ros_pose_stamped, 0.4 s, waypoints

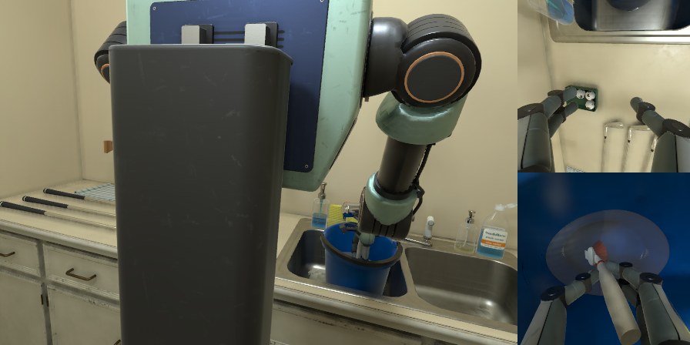R 619 -205 24, 23 7 -97, 94 26 24, 6, tips 0 -13 144, 12 11 146, -12 9 146. L 683 171 250, 24 0 -97, -97 0 -24, 76, tips 0 47 145, 12 -46 147, -12 -45 147. Base. Camera -399 -167 510, 93 31 -21, 32 -94 6
right_pose: {position: {x: 0.6190, y: -0.2050, z: 0.0237}, orientation: {x: 0.601, y: 0.789, z: 0.098, w: 0.074}}
right_gripper: {position: 0.0063}
right_thumb: {thumb_x: 0.0000, thumb_y: -0.0135, thumb_z: 0.1444}
right_index: {index_x: 0.0115, index_y: 0.0107, index_z: 0.1462}
right_middle: {middle_x: -0.0115, middle_y: 0.0092, middle_z: 0.1459}
left_pose: {position: {x: 0.6827, y: 0.1706, z: 0.2497}, orientation: {x: -0.703, y: 0.702, z: -0.086, w: 0.083}}
left_gripper: {position: 0.0758}
left_thumb: {thumb_x: 0.0000, thumb_y: 0.0473, thumb_z: 0.1454}
left_index: {index_x: 0.0115, index_y: -0.0458, index_z: 0.1467}
left_middle: {middle_x: -0.0115, middle_y: -0.0454, middle_z: 0.1466}
base: {forward: 0.0000, left: 0.0000, turn_left: 0.000}

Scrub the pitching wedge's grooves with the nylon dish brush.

right_pose: {position: {x: 0.6150, y: -0.2063, z: 0.0440}, orientation: {x: 0.601, y: 0.789, z: 0.105, w: 0.079}}
right_gripper: {position: 0.0000}
right_thumb: {thumb_x: 0.0000, thumb_y: 0.0104, thumb_z: 0.1315}
right_index: {index_x: 0.0115, index_y: -0.0102, index_z: 0.1362}
right_middle: {middle_x: -0.0115, middle_y: -0.0086, middle_z: 0.1371}
left_pose: {position: {x: 0.6835, y: 0.1704, z: 0.2379}, orientation: {x: -0.703, y: 0.702, z: -0.085, w: 0.083}}
left_gripper: {position: 0.0645}
left_thumb: {thumb_x: 0.0000, thumb_y: 0.0407, thumb_z: 0.1454}
left_index: {index_x: 0.0115, index_y: -0.0396, index_z: 0.1467}
left_middle: {middle_x: -0.0115, middle_y: -0.0391, middle_z: 0.1466}
base: {forward: 0.0001, left: -0.0001, turn_left: 0.000}
